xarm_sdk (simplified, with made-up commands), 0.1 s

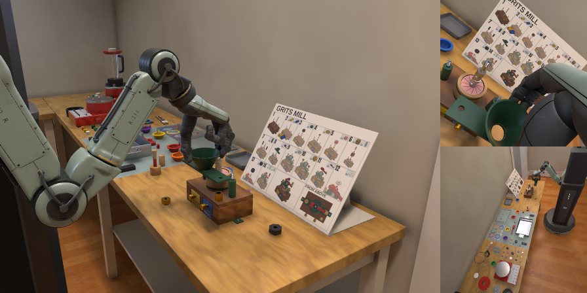R 48 486 1003, 0 0 -100, -1 100 0, 71, tips 19 7 149, 31 98 150, 8 96 150, -13 51 68. Base. Camera 815 49 1327, -80 50 -33, 53 85 0
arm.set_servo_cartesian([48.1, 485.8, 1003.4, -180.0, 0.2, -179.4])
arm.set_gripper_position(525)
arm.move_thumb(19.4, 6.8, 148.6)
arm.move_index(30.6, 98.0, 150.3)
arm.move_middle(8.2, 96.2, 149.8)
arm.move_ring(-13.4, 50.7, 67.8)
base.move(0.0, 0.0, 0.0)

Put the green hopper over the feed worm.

arm.set_servo_cartesian([23.5, 511.4, 1043.8, -179.9, 0.0, -179.3])
arm.set_gripper_position(415)
arm.move_thumb(19.9, 19.9, 148.6)
arm.move_index(30.0, 91.6, 150.0)
arm.move_middle(8.1, 89.5, 148.7)
arm.move_ring(-13.4, 50.7, 67.7)
